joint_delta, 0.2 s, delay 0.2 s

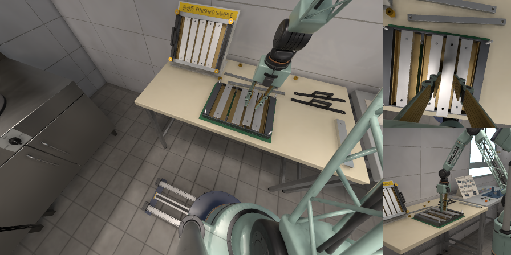R joints -11 28 124 -1 28 12, 626 117 72, 0 0 -100, -1 -100 0, 39. Torso joints 41. Base. Camera 43 236 634, 47 20 -86, 39 -92 0

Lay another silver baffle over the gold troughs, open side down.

R500501501500497500486 B500500500
